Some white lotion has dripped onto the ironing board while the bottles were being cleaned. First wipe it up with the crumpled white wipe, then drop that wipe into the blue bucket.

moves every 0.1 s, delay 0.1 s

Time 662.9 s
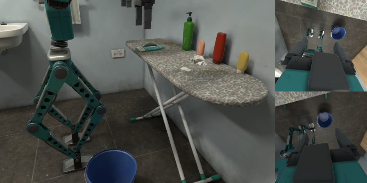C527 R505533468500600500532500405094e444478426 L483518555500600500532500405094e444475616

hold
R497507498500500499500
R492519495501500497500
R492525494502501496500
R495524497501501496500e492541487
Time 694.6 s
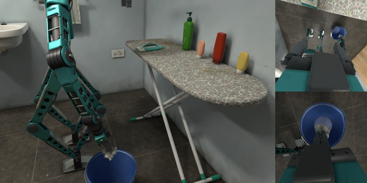C527 R464681442533594509525500403008e423559440 L483518555500600500532500405094e444475616

hold
hold
hold
hold
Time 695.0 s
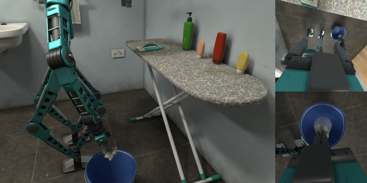C527 R464681442533594509525500403008e423559440 L483518555500600500532500405094e444475616

hold
hold
hold
hold
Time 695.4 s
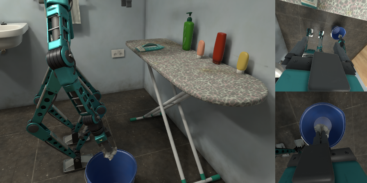C527 R464681442533594509525500403008e423559440 L483518555500600500532500405094e444475616

hold
hold
hold
hold
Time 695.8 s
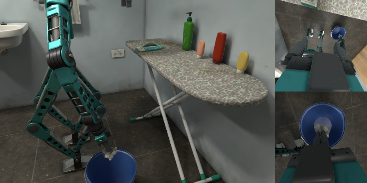C527 R464681442533594509525500403008e423559440 L483518555500600500532500405094e444475616

hold
hold
hold
hold
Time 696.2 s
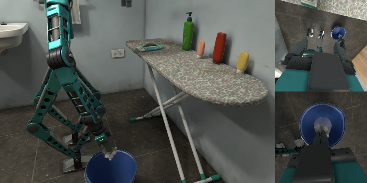C527 R464681442533594509525500403008e423559439 L483518555500600500532500405094e444475616

hold
hold
hold
R500500500500500500540
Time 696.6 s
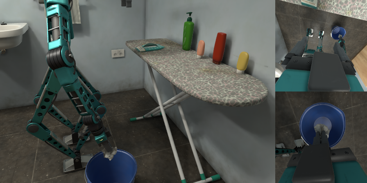C527 R464681442533594509525500403008e423559439 L483518555500600500532500405094e444475616

R500500500500500500540
R500500500500500500540
R500500500500500500540
R500500500500500500537
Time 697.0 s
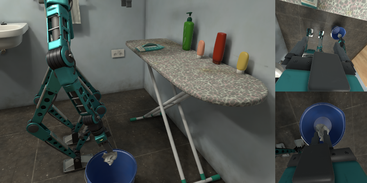C527 R464681442533594509525500403032e423559440 L483518555500600500532500405094e444475616

hold
hold
hold
hold
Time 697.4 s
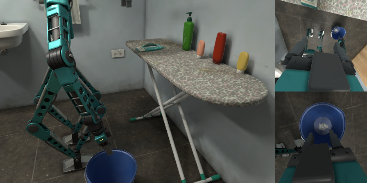C527 R464681442533594509525500403055e423559440 L483518555500600500532500405094e444475616

hold
R500498500500500500507
R498489499
R496478498500500500520
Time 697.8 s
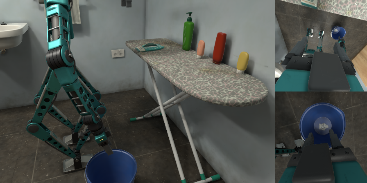C527 R464678442533594508525500403061e422557437 L483518555500600500532500405094e444475616

R494467498
R493459498500500500518
R493457498
R494460499500500500510
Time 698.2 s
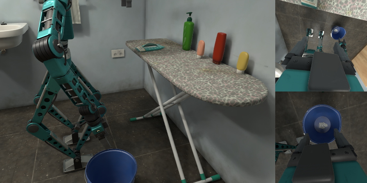C527 R460660441533594508525499403092e417542425 L483518555500600500532500405094e444475616

R495468499
R496478499
R498489500
hold
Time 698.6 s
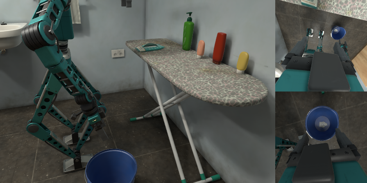C527 R459651441533594508525499403094e416533420 L483518555500600500532500405094e444475616

hold
hold
hold
hold
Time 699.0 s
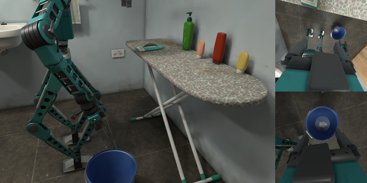C527 R459651441533594508525499403094e416533420 L483518555500600500532500405094e444475616

hold
hold
hold
hold
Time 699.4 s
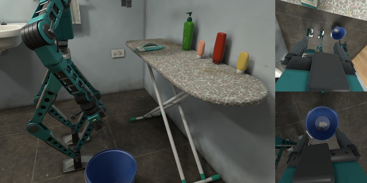C527 R459652441533594508525499403094e416533420 L483518555500600500532500405094e444475616

hold
hold
hold
hold
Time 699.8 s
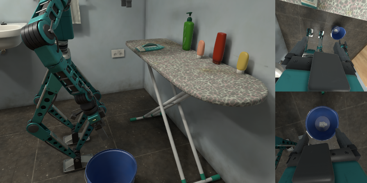C527 R459652441533594508525499403094e416533420 L483518555500600500532500405094e444475616

hold
hold
hold
hold
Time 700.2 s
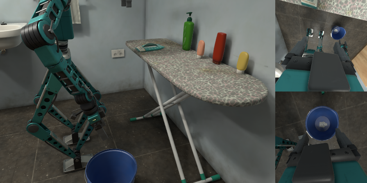C527 R459652441533594508525500403094e416533420 L483518555500600500532500405094e444475616

done
